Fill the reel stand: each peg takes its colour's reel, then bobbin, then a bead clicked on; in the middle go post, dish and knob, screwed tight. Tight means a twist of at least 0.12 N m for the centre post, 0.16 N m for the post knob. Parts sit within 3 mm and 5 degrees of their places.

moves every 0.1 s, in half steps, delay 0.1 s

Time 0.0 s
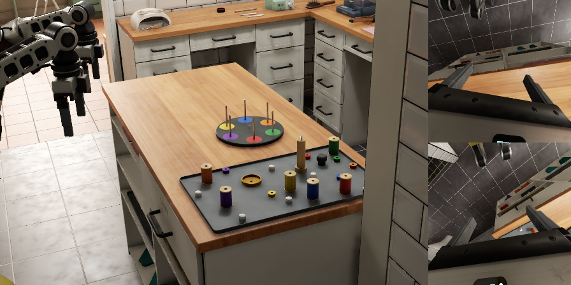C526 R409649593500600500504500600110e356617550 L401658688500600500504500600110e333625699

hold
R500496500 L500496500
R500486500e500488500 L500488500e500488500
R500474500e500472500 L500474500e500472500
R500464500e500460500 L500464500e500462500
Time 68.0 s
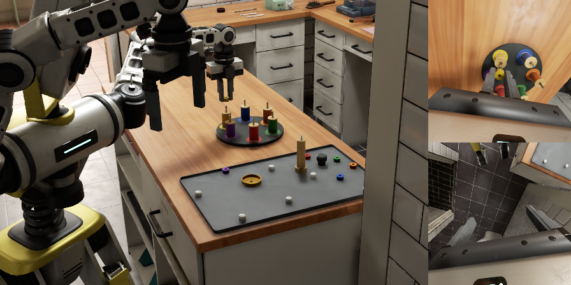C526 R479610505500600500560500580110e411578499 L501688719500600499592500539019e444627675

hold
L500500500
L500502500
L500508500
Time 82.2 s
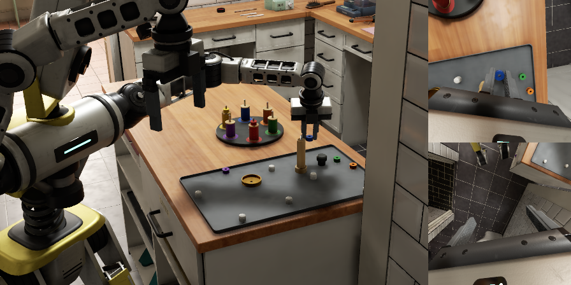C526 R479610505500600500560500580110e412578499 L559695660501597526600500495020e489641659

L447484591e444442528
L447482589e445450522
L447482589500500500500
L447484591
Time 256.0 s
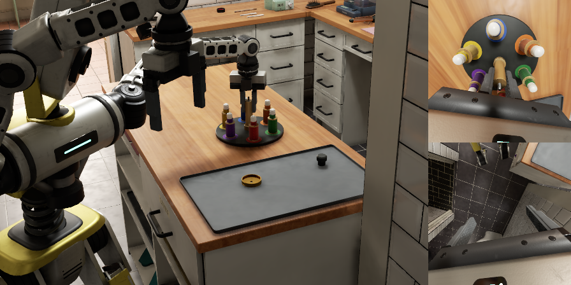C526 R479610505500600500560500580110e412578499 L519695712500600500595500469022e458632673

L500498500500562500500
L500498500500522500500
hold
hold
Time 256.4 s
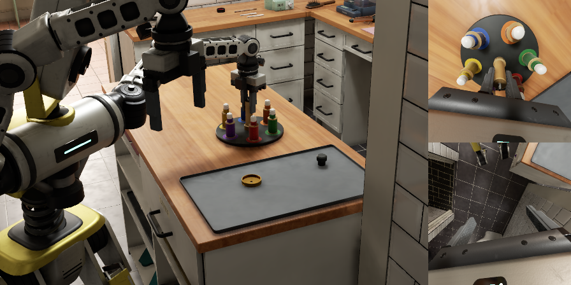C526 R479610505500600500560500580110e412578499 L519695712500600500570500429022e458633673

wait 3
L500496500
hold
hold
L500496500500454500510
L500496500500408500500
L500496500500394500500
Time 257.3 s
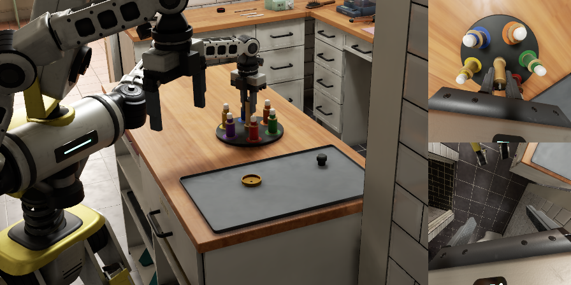C526 R479610505500600500560500580110e412578499 L519695712500600500579500439024e458633673

L500500500500394500500
L500502500500392500500e503486497
L498500499500392500500
L500500500500394500500
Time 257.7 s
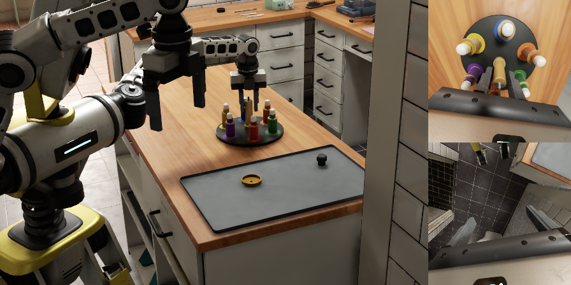C526 R479610505500600500560500580110e412578499 L519695712500600500599500516032e459631673

L500500500499394502500
L501500498499392502500
L501500498500392500500
L500500500500392500500
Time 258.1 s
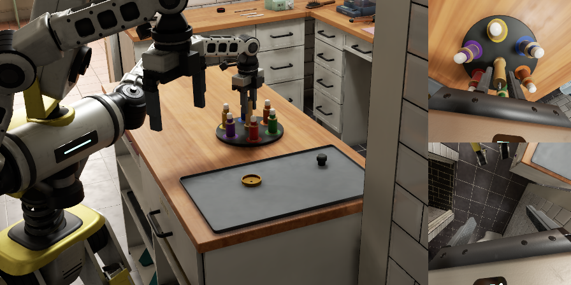C526 R479610505500600500560500580110e412578499 L519695712500600500556500583032e460629672

L500500500500392500500
L500500500500394500500
L500500500500394500500e508484495
L499500502500392500500
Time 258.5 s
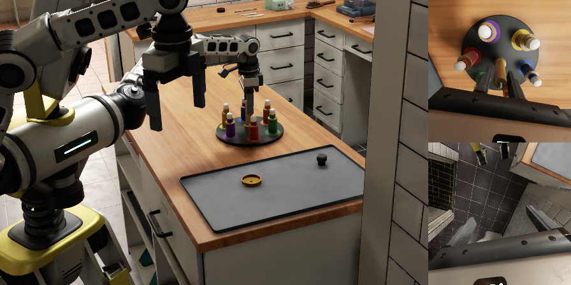C526 R479610505500600500560500580110e412578499 L519695711500600500478500598032e460627672

L500500500500392500500
L500500500500392500500
L500500500500394500500
L500500500500394500500
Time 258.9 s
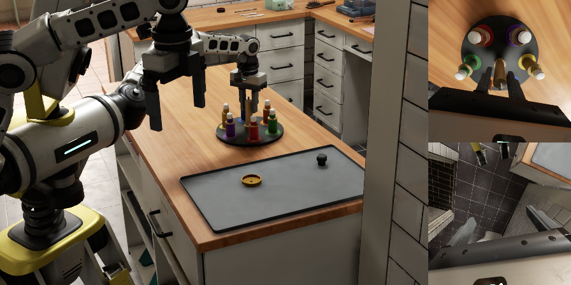C526 R479610505500600500560500580110e412578500 L519695712500600500414500551032e462624671

L500500500500392500500
L500500500500392500500
L500500500500392500500
L500500500500394500500e512484492
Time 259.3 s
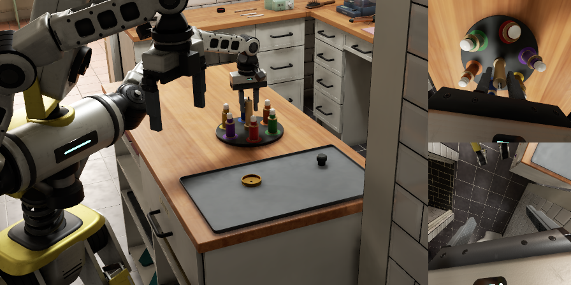C526 R479610505500600500560500580110e412578500 L519695712500600500404500472032e463622670

L500500500500394500500
L500500500500392500500
L500500500500392500500
L500500500500394500500
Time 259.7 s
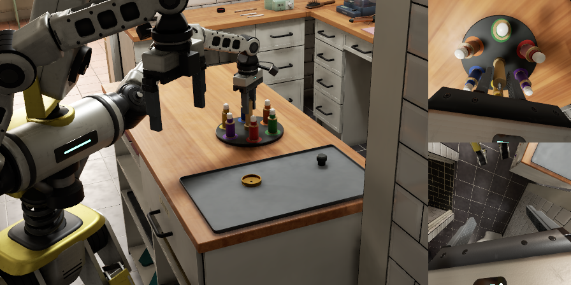C526 R479610505500600500560500580110e412578499 L519695712500600500455499411032e465619668

L501500498500400500500
L500500500500438500500
L500498500500478500500
hold
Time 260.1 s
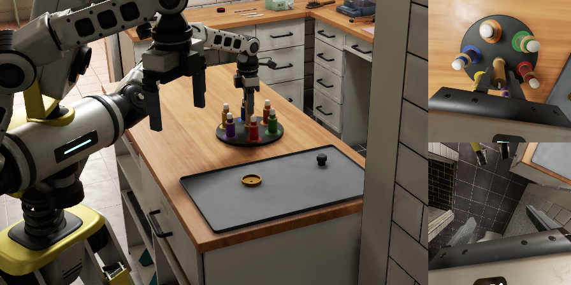C526 R479610505500600500560500580110e412578499 L519695712500600499520499402032e467618667

L500500500
hold
hold
L500502500
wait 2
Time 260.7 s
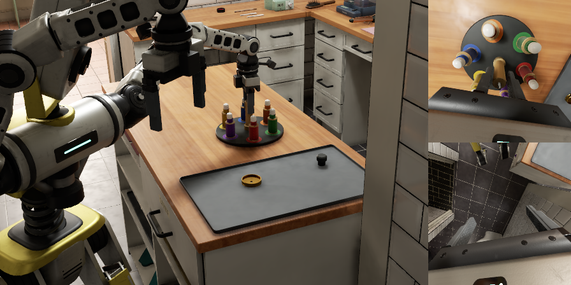C526 R479610505500600500560500580110e412578499 L519695712500600499522499402032e467618667

hold
L500500500500546500481
L500500500500592500500e494506504
L500500500500606500500
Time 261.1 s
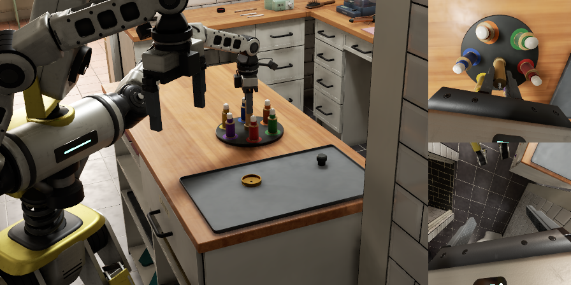C526 R479610505500600500560500580110e412578499 L519695712500600500488500401022e466618668

L500500500500606500500
L500500500500608500500
L500500500500608500500
L500500500500608500500
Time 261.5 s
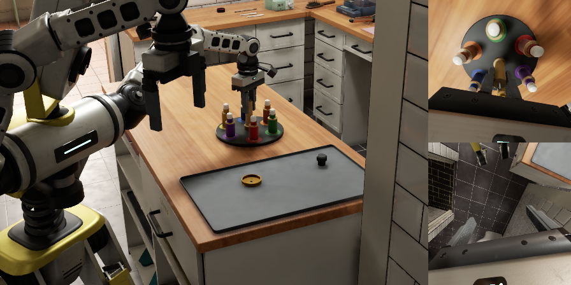C526 R479610505500600500560500580110e412578499 L519695712500600500426500433022e464620669

L500500500500608500500
L500500500500606500500
L500500500500606500500
L500500500500608500500e497506503
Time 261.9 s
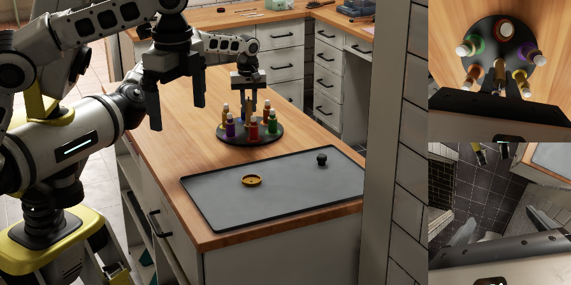C526 R479610505500600500560500580110e412578499 L519695712500600500400500508022e462623670

L500500500500608500500
L500500500500608500500
L500500500500608500500
L500500500500606500500
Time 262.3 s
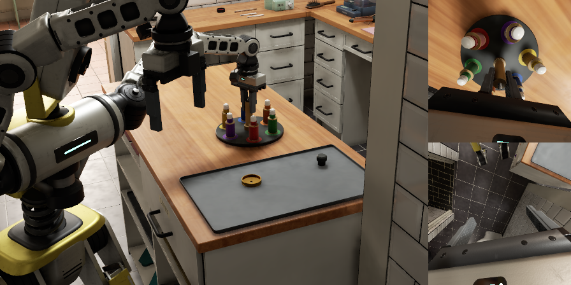C526 R479610505500600500560500580110e412578499 L519695712500600500446500584022e460626672

L500500500500606500500
L500500500500608500500
L500500500500608500500
L500500500500608500500
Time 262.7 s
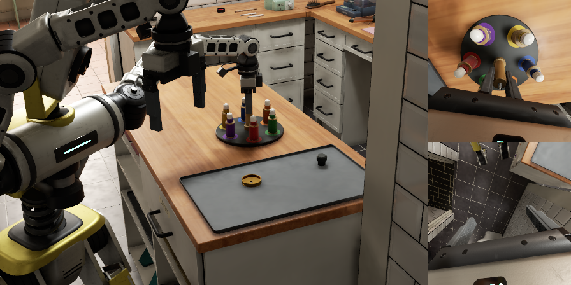C526 R479610505500600500560500580110e412578499 L519695712500600500514500599022e459628672

L500500500500608500500
L500500500500606500500e500502500
L500500500500606500500
L500500500500608500500
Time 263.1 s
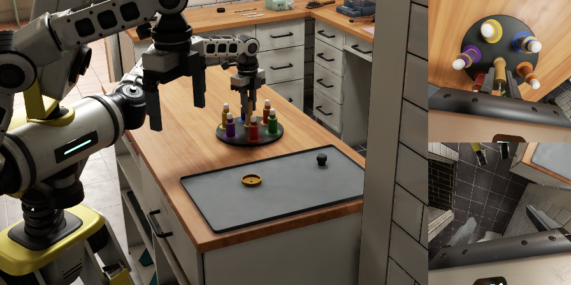C526 R479610505500600500560500580110e412578499 L519695712500600500582500557022e459630673

L500500500500608500500
L500500500500608500500
L500500500500608500500
L500500500500608500500
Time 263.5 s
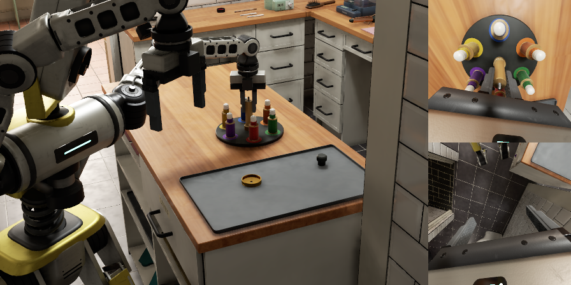C526 R479610505500600500560500580110e412578500 L519695712500600500595500469022e458632673

L500500500500600500500
L500500500500562500500
hold
hold
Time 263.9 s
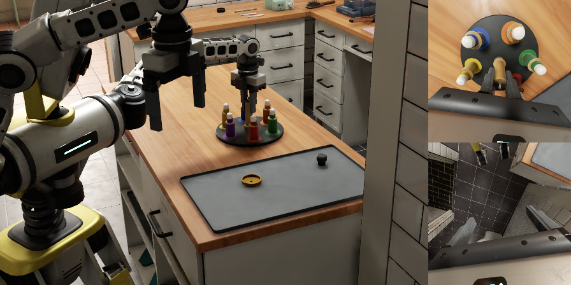C526 R479610505500600500560500580110e412578500 L519695712500600500570500429022e458633673

L500500500500500500500
hold
L500500500500492500510
L500500500500454500500
L500500500500414500500
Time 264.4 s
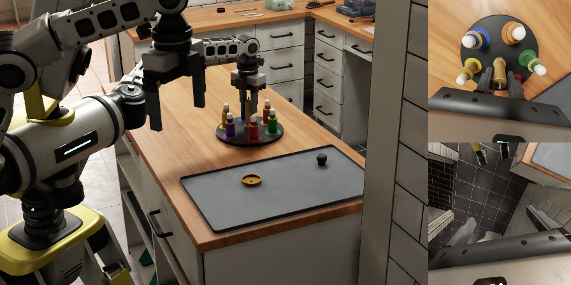C526 R479610505500600500560500580110e412578500 L519695712500600500575500434032e458633673

L500500500500396500500e499488497
L500500500502394501500
L498500499500394500500
L500500500500392500500
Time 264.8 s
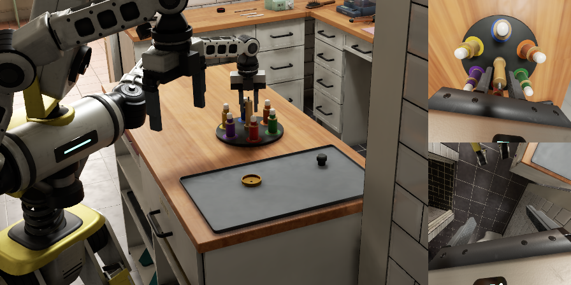C526 R479610505500600500560500580110e412578499 L519695712500600500600500505032e458631673

L500500500500392500500
L500500500500394500500
L500500500500392500500
L500500500500392500500e508486496
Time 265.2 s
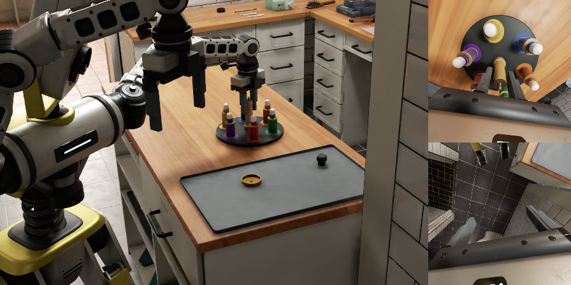C526 R479610505500600500560500580110e412578499 L519695712500600500556500583032e459629673

L500500500500394500500
L500500500500394500500
L500500500500392500500
L500500500500392500500
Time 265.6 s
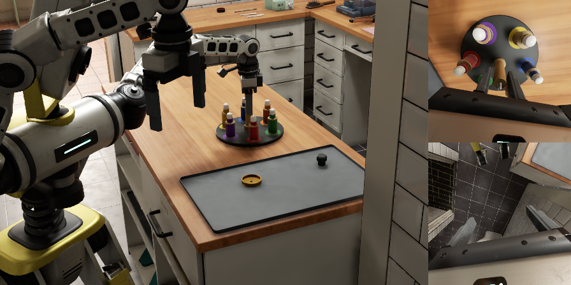C526 R479610505500600500560500580110e412578499 L519695712500600500488500599032e460627672

L500500500500392500500
L500500500500392500500
L500500500500394500500e509484493
L500498500500394500500
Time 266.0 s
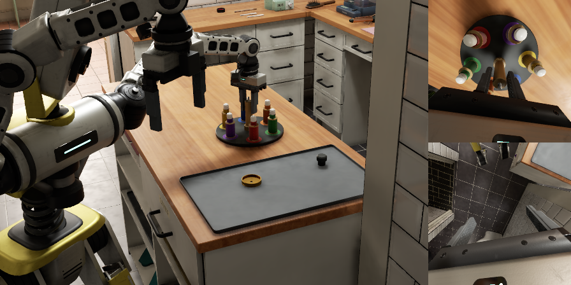C526 R479610505500600500560500580110e412578499 L519695712500600500419500559032e461626671

L500498500500392500500
L501500498501392498500
L500500500501392498500
L500500500500394500500
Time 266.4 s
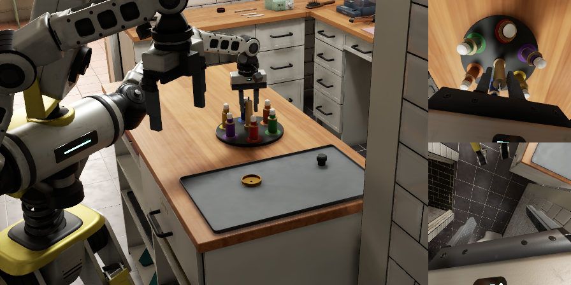C526 R479610505500600500560500580110e412578499 L519695711500600500402500482032e463623670

L500500500500394500500
L500500500500392500500
L500500500500392500500
L500500500500394500500e516486491
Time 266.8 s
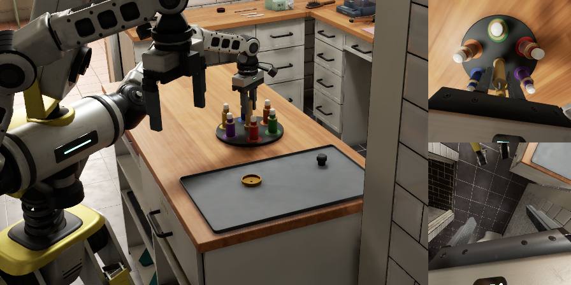C526 R479610505500600500560500580110e412578499 L519695712500600500446500416032e464620669

L500500500500394500500
L500500500500400500500
L500500500500438500500
L500500500500478500500
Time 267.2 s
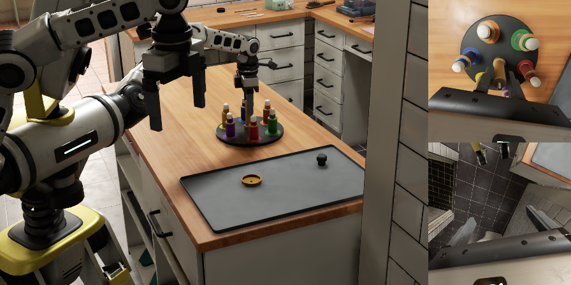C526 R479610505500600500560500580110e412578499 L519695711500600499518499402032e467618667

hold
L500500500
L500500500500508500481
L500500500500544500500
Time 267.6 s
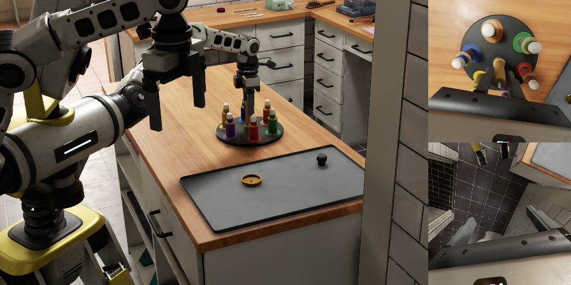C526 R479610505500600500560500580110e412578499 L519695712500600499521500402032e467618667

L500500500500582500500
L500500500500598500500
L500500500500600500500
L500500500500600500500
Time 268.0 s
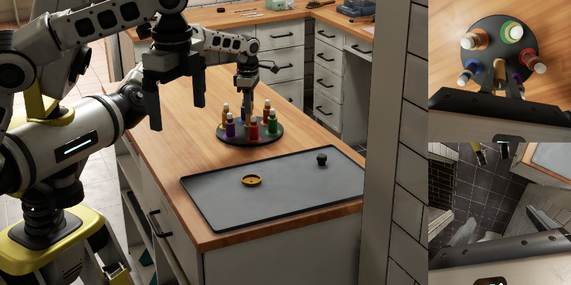C526 R479610505500600500560500580110e412578499 L519695712500600500462500407023e465619668

L500500500500600500500
L500500500500600500500e494506504
L500500500500602500500
L500500500500602500500
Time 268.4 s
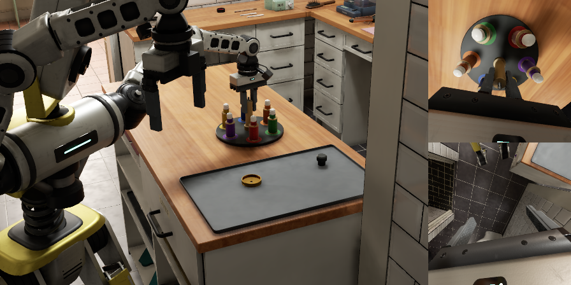C526 R479610505500600500560500580110e412578499 L519695712500600500409500459023e463621670

L500500500500600500500
L500500500500600500500
L500500500500600500500
L500500500500602500500
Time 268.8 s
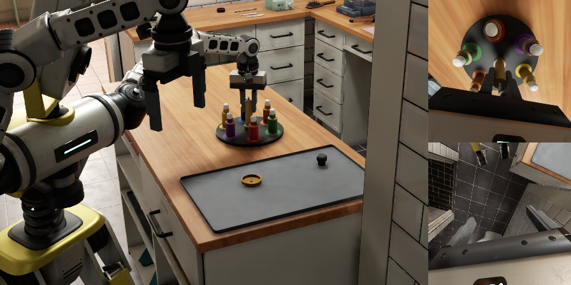C526 R479610505500600500560500580110e412578499 L519695712500600500406500534023e462624671

L500500500500594500500
L500500500500558500500
L500500500500520500500
hold
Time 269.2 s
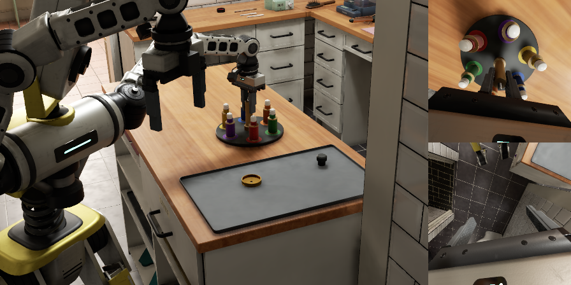C526 R479610505500600500560500580110e412578499 L519695712500600500438500578023e460626672

hold
L500500500500522500500
L500500500500544500500
L500500500500552500500
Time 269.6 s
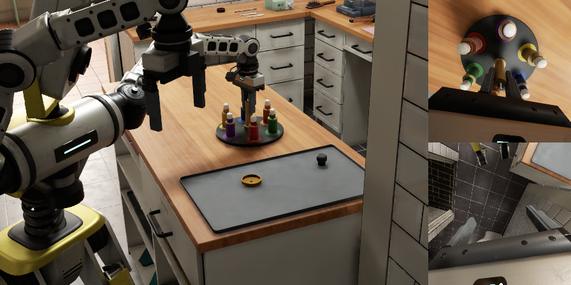C526 R479610505500600500560500580110e412578499 L519695712500600500447500585023e460626672

L500500500500554500500
L500500500500554500500e502502501
L500500500500552500500
L500500500500552500500
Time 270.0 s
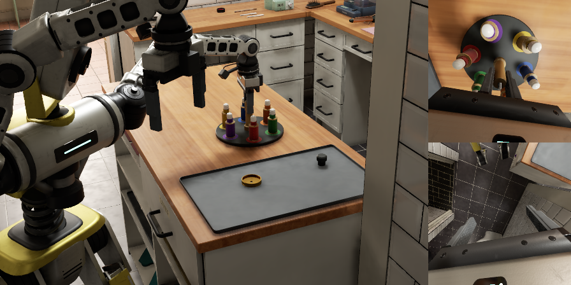C526 R479610505500600500560500580110e412578499 L519695712500600500485500599023e460627672

L500500500500550500500
L500500500500538500500
L500500500499524502500
L500500500499518502500
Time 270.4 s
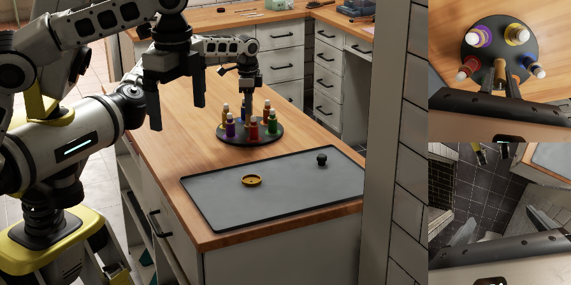C526 R479610505500600500560500580110e412578500 L519695712500600500517500598023e459628672

L500500500500518500500
L500500500500520500500
L500500500500520500500
L500500500500498500500
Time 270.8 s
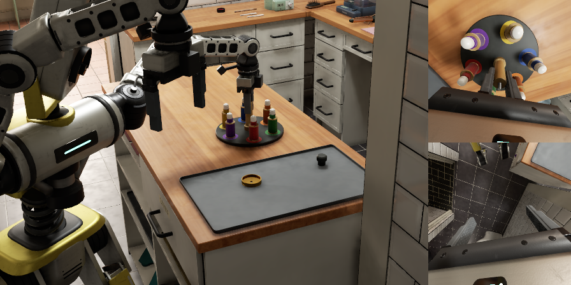C526 R479610505500600500560500580110e412578500 L519695712500600500531500595023e459629672

hold
hold
hold
hold
L500500500500516500500
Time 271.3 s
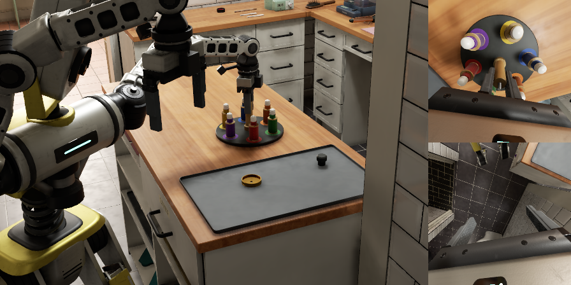C526 R479610505500600500560500580110e412578500 L519695712500600500529500596023e459629672

L500500500500536500500
L500500500500544500500
L500500500500542500500
L500500500500532500500
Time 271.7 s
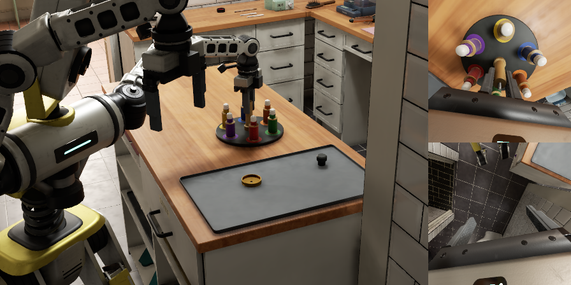C526 R479610505500600500560500580110e412578500 L519695712500600500551500586023e459629673

L500500500500520500500
L500500500500510500500
hold
hold
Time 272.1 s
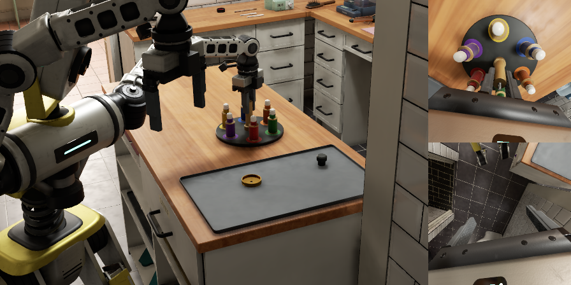C526 R479610505500600500560500580110e412578499 L519695712500600500561500579022e459630673

L500500500500524500500
L500500500500544500500
L500500500500550500500
L500500500500548500500
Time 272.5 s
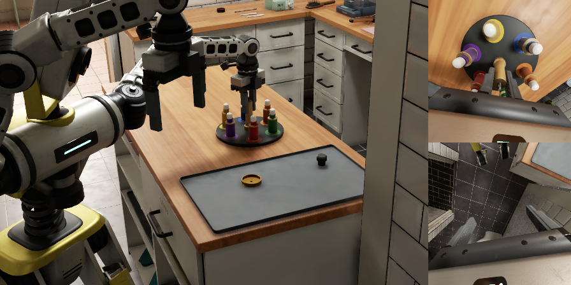C526 R479610505500600500560500580110e412578500 L519695712500600500579500562023e459631673

L500500500500538500500
L500500500500526500500
L500500500500520500500
L500500500500518500500
